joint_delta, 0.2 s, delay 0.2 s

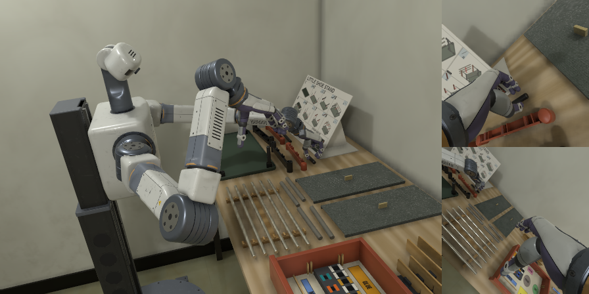R joints 80 72 -25 119 -85 104 -151, 411 -325 1184, 5 3 -100, 95 29 6, 96, tips 15 -12 123, 21 106 124, 4 106 125, -13 107 122, -28 104 102. L joints 73 16 -73 52 43 -62 41, 770 132 833, 1 7 -100, -100 -1 -1, 26, tips 15 -26 125, 24 -67 126, 7 -67 125, -10 -40 66, -21 -39 60. Torso joints 629. Base. Camera 174 -1169 1572, 14 90 -42, 97 -20 -11

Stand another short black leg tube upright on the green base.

R499500500500500499500500 L484493498484489520503499t500500500i500500500m500500500r500500500l500500500 B500500500
